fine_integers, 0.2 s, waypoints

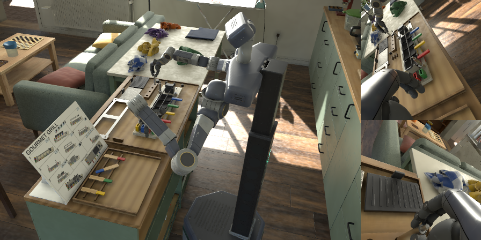R 717 -412 104, 8 -3 -100, 93 -35 9, 5, tips 15 36 124, 24 56 125, 6 55 125, -10 40 58, -21 40 52. L 362 308 231, -1 0 -100, -26 97 0, 66, tips 15 -6 125, 24 -88 126, 6 -87 125, -10 -40 66, -21 -39 59. Base. Camera -255 1375 1154, 32 -75 -58, -91 -41 3
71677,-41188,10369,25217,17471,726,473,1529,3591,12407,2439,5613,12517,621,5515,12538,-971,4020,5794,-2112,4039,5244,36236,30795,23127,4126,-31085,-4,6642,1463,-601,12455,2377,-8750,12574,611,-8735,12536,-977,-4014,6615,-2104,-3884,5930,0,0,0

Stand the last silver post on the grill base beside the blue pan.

70534,-40636,14307,25399,17265,835,0,1617,4887,11971,2199,4954,12327,559,4905,12246,-1035,4087,5740,-2069,4029,5238,36200,30803,23136,4127,-31088,6,6637,1483,-524,12453,2375,-8768,12573,603,-8675,12526,-986,-4037,6572,-2079,-3875,5925,-19,-2,1
